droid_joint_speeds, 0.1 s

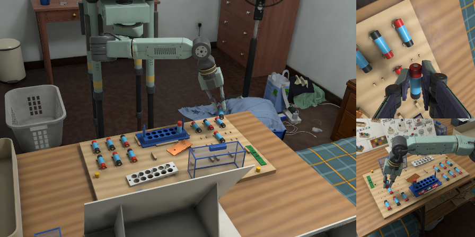R joints 34 107 -83 101 -72 73 -87, 728 238 140, 14 33 -93, 39 85 36, 17. Torso joints 588. Base. Camera 1818 -360 833, -79 31 -53, 34 94 4

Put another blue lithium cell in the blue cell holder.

[0.70, -0.27, 0.27, 0.46, 0.22, -0.41, 0.68, 0.90, 0.000, 0.000, 0.000, 0.00]
